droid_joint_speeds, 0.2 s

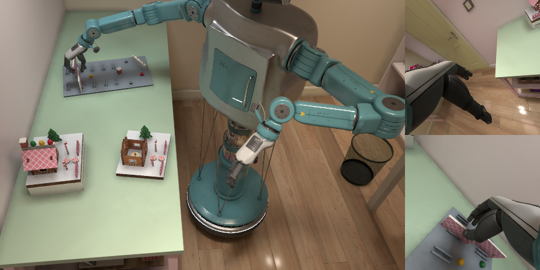R joints -3 63 10 62 65 -42 0, 378 -709 104, 0 0 -100, 86 -51 0, 22, tips 15 28 124, 21 65 125, 4 65 126. L joints 118 78 -114 137 60 -68 66, 412 294 313, 0 0 -100, -100 0 0, 96, tips 15 12 123, 21 -106 124, 4 -106 125. Torso joints 378. Base. Camera 995 622 1162, -52 -44 -73, -69 72 6

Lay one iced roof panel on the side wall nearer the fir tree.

[0.04, -0.03, -0.04, -0.04, -0.04, 0.03, -0.01, 0.77, 0.000, 0.000, 0.000, 0.000, 0.000, 0.000, 0.000, 0.000, 0.000, 0.00, 0.00, 0.00, 0.00, 0.00, 0.00, 0.00, 0.00, 0.000, 0.000, 0.000, 0.000, 0.000, 0.000, 0.000, 0.000, 0.000, 0.000, 0.000, 0.000, 0.00]
